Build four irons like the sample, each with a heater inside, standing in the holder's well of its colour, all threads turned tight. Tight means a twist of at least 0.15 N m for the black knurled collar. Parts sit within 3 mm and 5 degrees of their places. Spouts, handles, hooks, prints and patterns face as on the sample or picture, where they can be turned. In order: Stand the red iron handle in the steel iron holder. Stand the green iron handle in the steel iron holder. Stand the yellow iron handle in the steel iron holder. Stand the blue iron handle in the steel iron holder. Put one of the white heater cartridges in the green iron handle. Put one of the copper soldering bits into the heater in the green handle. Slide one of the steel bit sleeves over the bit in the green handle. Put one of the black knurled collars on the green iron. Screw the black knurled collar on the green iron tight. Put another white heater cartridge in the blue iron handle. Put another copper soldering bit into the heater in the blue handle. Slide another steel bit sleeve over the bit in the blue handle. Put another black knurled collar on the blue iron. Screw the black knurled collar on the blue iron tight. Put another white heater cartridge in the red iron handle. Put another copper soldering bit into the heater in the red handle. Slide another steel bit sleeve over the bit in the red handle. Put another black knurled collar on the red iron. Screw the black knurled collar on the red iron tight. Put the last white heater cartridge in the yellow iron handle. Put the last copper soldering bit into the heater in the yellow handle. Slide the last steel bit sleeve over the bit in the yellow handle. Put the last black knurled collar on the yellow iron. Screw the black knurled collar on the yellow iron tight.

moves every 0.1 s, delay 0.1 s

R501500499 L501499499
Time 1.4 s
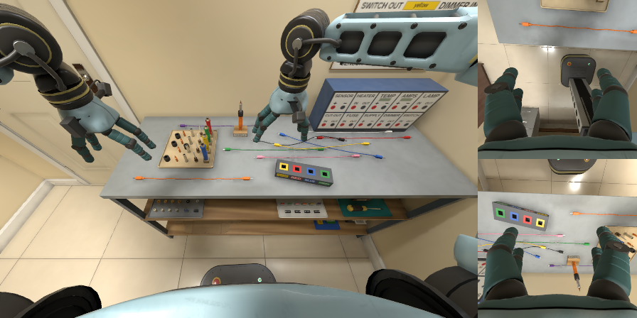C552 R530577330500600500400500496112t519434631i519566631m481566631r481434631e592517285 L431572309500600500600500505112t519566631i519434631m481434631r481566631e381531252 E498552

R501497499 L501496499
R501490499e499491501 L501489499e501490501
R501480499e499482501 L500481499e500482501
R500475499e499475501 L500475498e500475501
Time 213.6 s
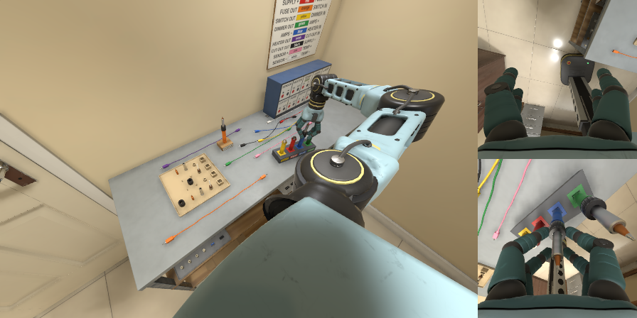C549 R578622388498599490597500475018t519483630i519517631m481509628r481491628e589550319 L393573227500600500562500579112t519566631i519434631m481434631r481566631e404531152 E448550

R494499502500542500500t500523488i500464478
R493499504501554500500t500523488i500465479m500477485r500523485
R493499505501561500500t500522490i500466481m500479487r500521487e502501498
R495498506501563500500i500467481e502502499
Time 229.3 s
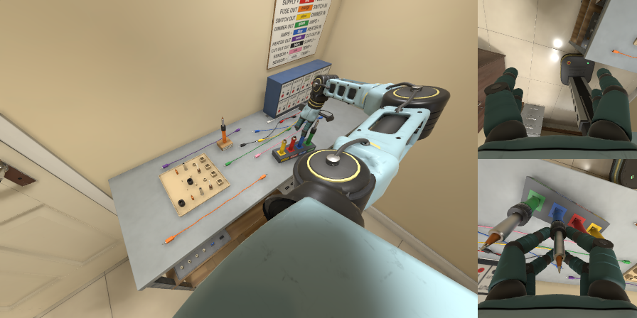C549 R576621395492600506437499422016t519485630i519517631m481505627r481496627e589548318 L393573227500600500562500579112t519566631i519434631m481434631r481566631e404531152 E448550

R500498498501499500500t500521490i500465481m500478486r500522485
R500498498501498500500t500507497i500487495m500492496r500508496
R500499499500498500500t500499500i500501500m500501500r500499500
R500499499500497500500t500497500i500503500m500503500r500497500
R498499497500486500500t500496500i500505500m500504500r500495500
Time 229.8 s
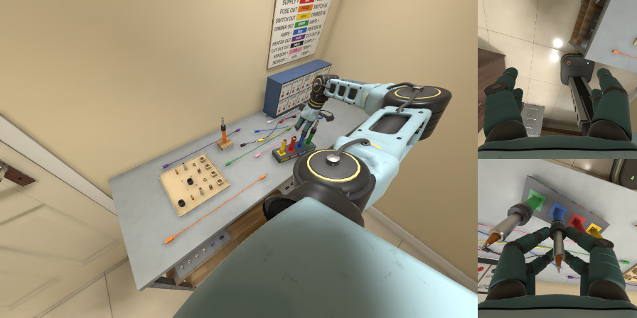C549 R576621395492600506439500421020t519483630i519519631m481507628r481494628e589548318 L393573227500600500562500579112t519566631i519434631m481434631r481566631e404531152 E448550

R498499495500472500500t500494500i500505500m500510502r500489502
R497499492500455500500i500503500m500511503r500488503e500504501
R498499490500443500500t500498501i500500499m500510503r500489503e500505500
R499499489500435500500i500499500m500507502r500493502e500506500
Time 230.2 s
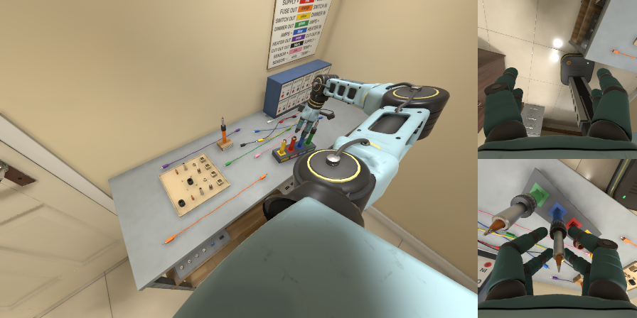C549 R575621393490600502474500403030t519477630i519524631m481517630r481484630e589549318 L393573227500600500562500579112t519566631i519434631m481434631r481566631e404531152 E448550

R501499489500432500500i500499500r500495501
R503499489500431500500
R505499490500432501500
R507499491500432501500m500501500
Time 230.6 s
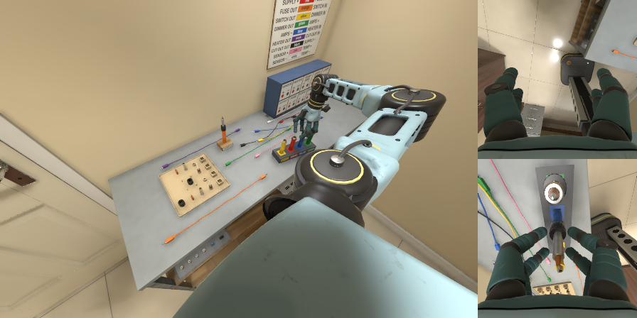C549 R575621390492600494555500417029t519478631i519523631m481521631r481478631e589549319 L393573227500600500562500579112t519566631i519434631m481434631r481566631e404531152 E448550

R508499493500433500500
R508499495500442500500e500502500
R506499497500455500500t500507500i500494500m500494500r500506500e500503500
R504499498500472500500t500504499i500496499m500496499r500504499
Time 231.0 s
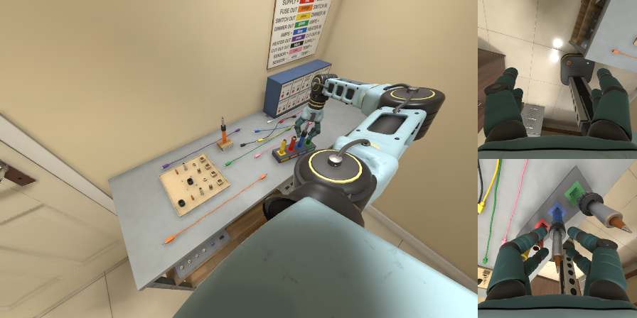C549 R578621388498599490598500480028t519478631i519522631m481522631r481478631e589550319 L393573227500600500562500579112t519566631i519434631m481434631r481566631e404531152 E448550

R502499499500486500500t500512496i500482494m500482494r500518494
R501499498500495500500t500501500i500499500m500495500r500504500
Rt500499500r500502501
Rm500501503r500499503
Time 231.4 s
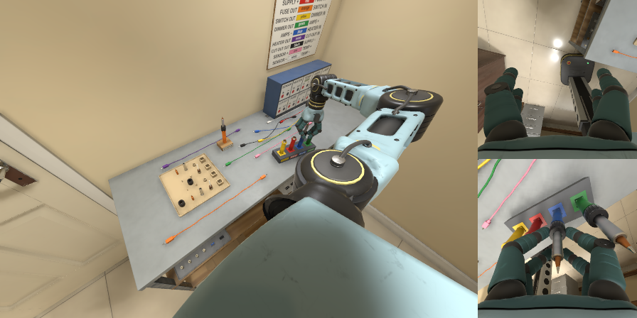C549 R579622387500599490600500499021t519482631i519519631m481511629r481488629e589550319 L393573227500600500562500579112t519566631i519434631m481434631r481566631e404531152 E448550

R500499499500502500500t500508497i500488496m500492497r500508497
R499499499500512500500t500519492i500472487m500476487r500524487
R497499500500525500500t500527486i500460475m500466475r500534475
R494499501500542500500t500527486i500460474r500529478
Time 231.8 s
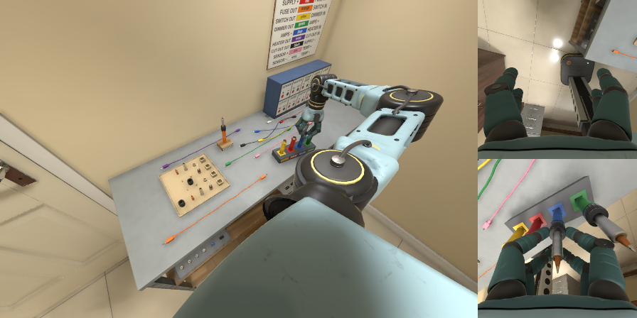C549 R579622388499599490600500490018t519484630i519517631m481505627r481494627e588550319 L393573227500600500562500579112t519566631i519434631m481434631r481566631e404531152 E448550

R493499502501554500500t500527486m500471479
R493498503501561500500e502501499
R494498505500563500500i500460473m500472479e502503497
R495498506500564500500
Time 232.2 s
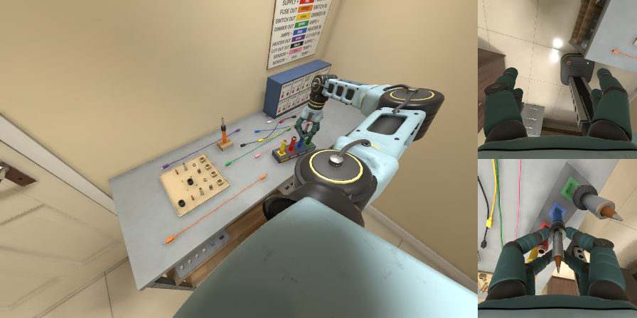C549 R576622389493599493572500431017t518484630i519517631m481505627r481495627e589550319 L393573227500600500562500579112t519566631i519434631m481434631r481566631e404531152 E448550

R496498507500562500500
R498498506500554500500
R499498504501543500500
R500499502501526500500
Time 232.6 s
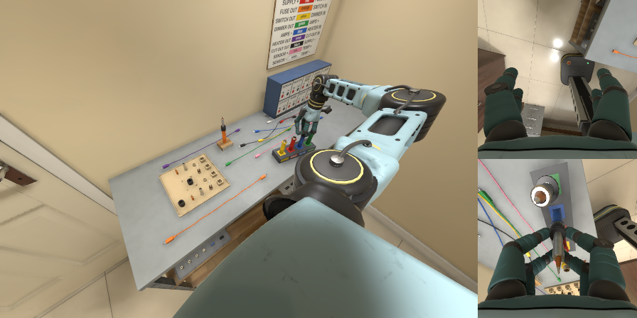C549 R575622392490599499508499400016t518485630i519517631m481505627r481495627e589549318 L393573227500600500562500579112t519566631i519434631m481434631r481566631e404531152 E448550

R500499500
hold
R500499499500501500500
hold
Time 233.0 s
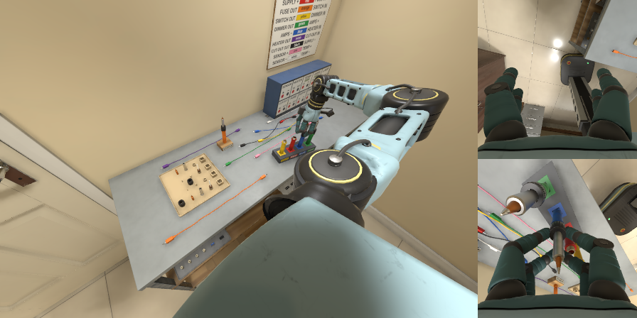C549 R575622393490599501492500400016t518485630i519517630m481505627r481495627e589549318 L393573227500600500562500579112t519566631i519434631m481434631r481566631e404531152 E448550

R500499499500502500500
R500499500500508500500
R501499501500515500500
R501499502500521500500
R501499501500521499500
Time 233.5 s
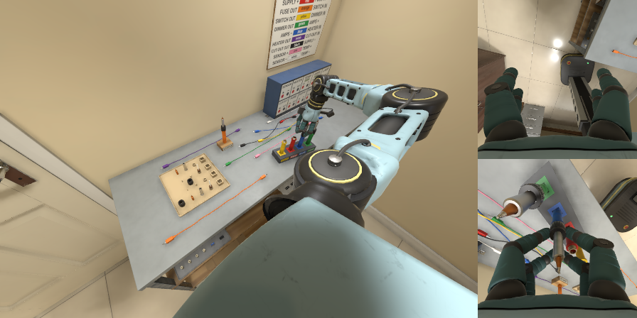C549 R575622393490599501481499402016t518485630i519517630m481505627r481495627e589549318 L393573227500600500562500579112t519566631i519434631m481434631r481566631e404531152 E448550

R501499500500515499500e501502499
hold
R500498499501503500500
hold
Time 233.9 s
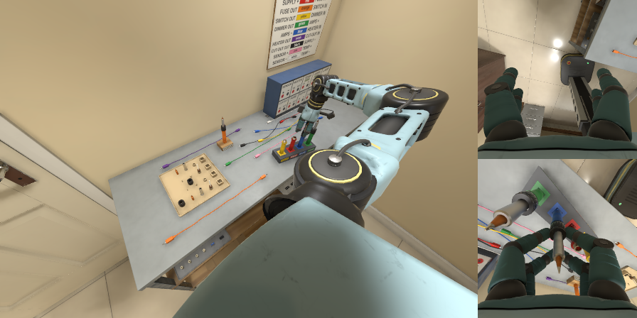C549 R575622394491600503465500406016t518485630i519517630m481505627r481495627e589549318 L393573227500600500562500579112t519566631i519434631m481434631r481566631e404531152 E448550

hold
R500499497500490500500
R499499496500480500500t501520491i499468482m500478485r500522486
R499499495500477500500t500507498i500488496m500492496r500508496
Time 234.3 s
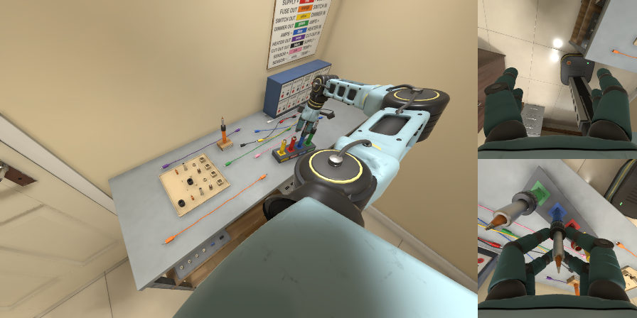C549 R575622393491600503472500404016t518485630i519517630m481505627r481495627e589549318 L393573227500600500562500579112t519566631i519434631m481434631r481566631e404531152 E448550

R500499496500481500500t500499500i500501500m500501500r500499500
R500499497500488500500t500497500i500503500m500503500r500497500
Rt500496500i500504500m500504500r500496500
hold
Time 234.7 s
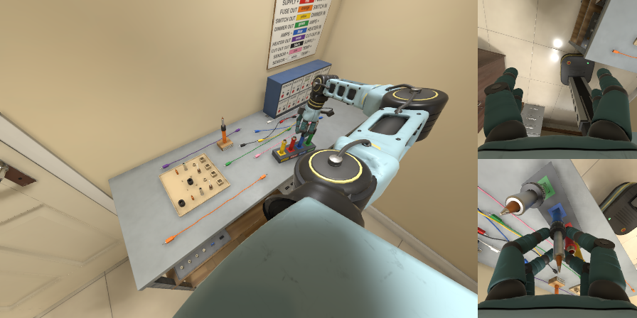C549 R575622392490600500493500400022t518482630i519520631m481507628r481492627e589549318 L393573227500600500562500579112t519566631i519434631m481434631r481566631e404531152 E448550

Rm500504501r500496501
Rm500509502r500491502
R500498498t500499501m500511503r500490503
R501495498t500498501r500491502
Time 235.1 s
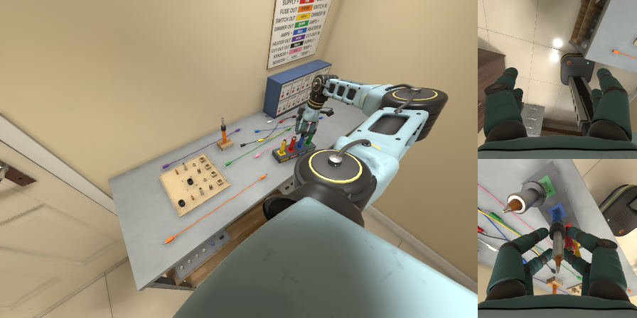C549 R575622392490600500494500400026t518480630i519522631m481514629r481486629e589549318 L393573227500600500562500579112t519566631i519434631m481434631r481566631e404531152 E448550

R501490499t501499501m500504502r500496502
R501481499t501504499i500493498m500494499r500505499
R500473499t500501500i500499500m500500501r500499501
R497470498t500507498i500489497m500491497r500509497
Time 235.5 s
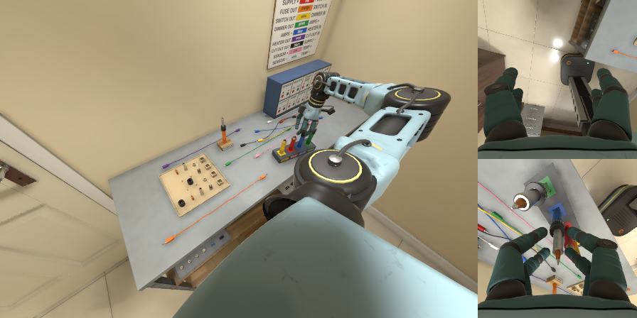C549 R575617392490600500494500400023t519480631i519519630m481517630r481482630e590548317 L393573227500600500562500579112t519566631i519434631m481434631r481566631e404531152 E448550

R493471496t500500501i500501501m500503501r500498501
R482476493e502499498
R470482490e502502498
R457489487500500499500t500499500r500497501
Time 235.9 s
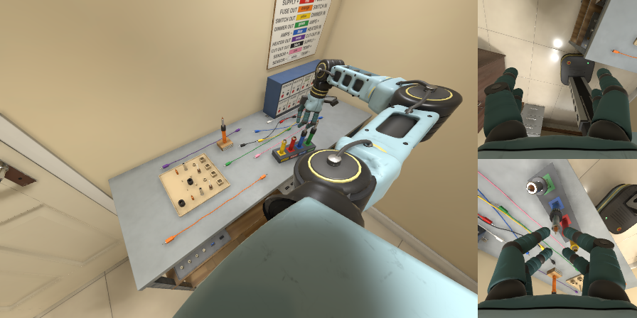C549 R571608391491600500494500400021t519481631i519518631m481518631r481482631e591547316 L393573227500600500562500579112t519566631i519434631m481434631r481566631e404531153 E448550

R448494484
R442499482500500499500
R439502481
R439505481499500499500
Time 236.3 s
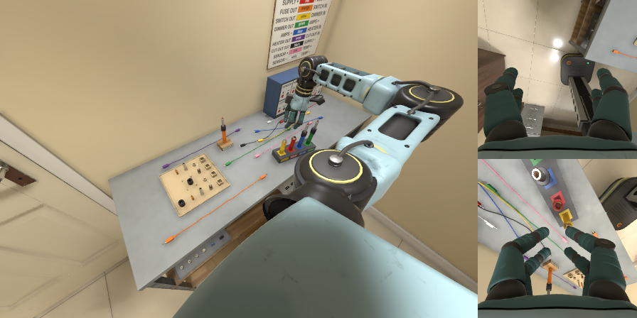C549 R552606386493600501494500400023t519481631i519519631m481519631r481481631e590547317 L393573227500600500562500579112t519566631i519434631m481434631r481566631e404531153 E448550

R439507482
R440509482
R440510482500501500500
R440511481500501499500
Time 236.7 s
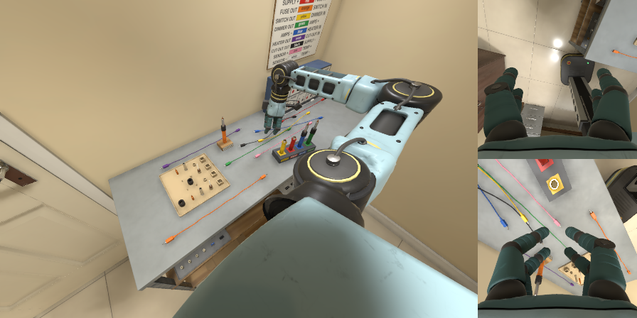C549 R530609380494600500493500400023t519481631i519519631m481519631r481480631e584548324 L393573227500600500562500579112t519566631i519434631m481434631r481566631e404531152 E448550

R440512481
R441513482500500499500
R441514482
R441515482500500499500
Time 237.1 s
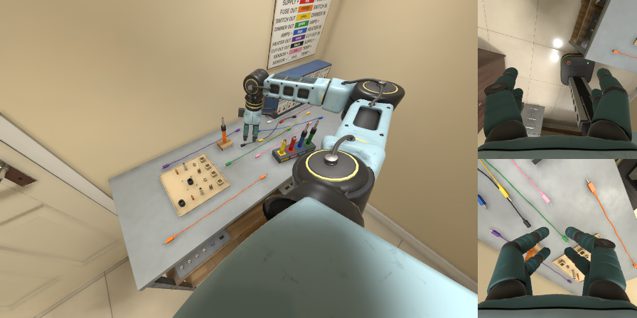C549 R505614373496600500492500400023t519481631i519520631m481519631r481480631e573552334 L394573227500600500562500579112t519566631i519434631m481434631r481566631e404531152 E448550

R441516482
R442517482e455512521
R443518482500500500500e454512517
R443518483500500499500
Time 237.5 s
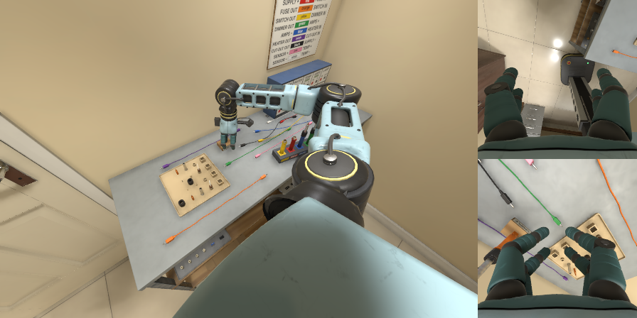C549 R487620367497600500492500400023t519481631i519520631m481519631r481480631e557557341 L394573227500600500562500579112t519566631i519434631m481434631r481566631e405531152 E448550

R444520483
R445523483
R447524484501501500500
R453526485501501499500
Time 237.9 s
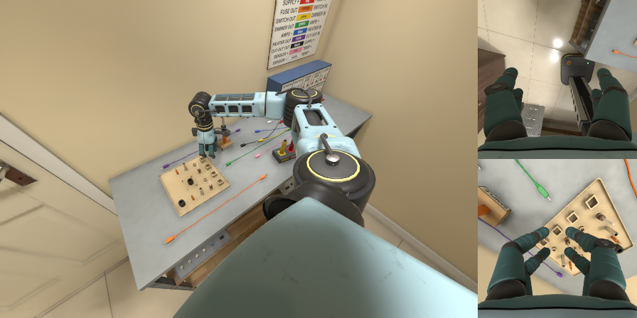C549 R466628361499600499492499400023t519481631i519520631m481519631r481480631e538563344 L394573227500600500562500579112t519566631i519434631m481434631r481566631e405531152 E448550

R460526488
R472528491
R483529494
R493527497
